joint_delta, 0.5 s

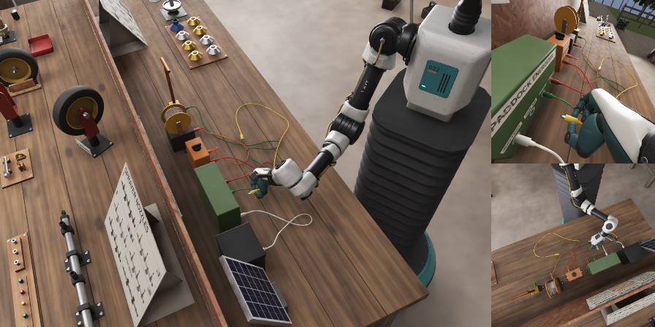R joints 17 6 77 -32 -98 128, 446 -395 64, 33 -14 -93, -58 -81 -9, 2, tips 18 34 106, 18 57 108, 7 45 64, -10 42 57, -22 42 51. Torso joints 453. Base. Camera 1150 135 1313, -49 -39 -78, -57 82 -5

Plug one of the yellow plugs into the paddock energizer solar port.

R502500496500501500498t500503499i501496498m500500499r500500500l500500500 B500500500
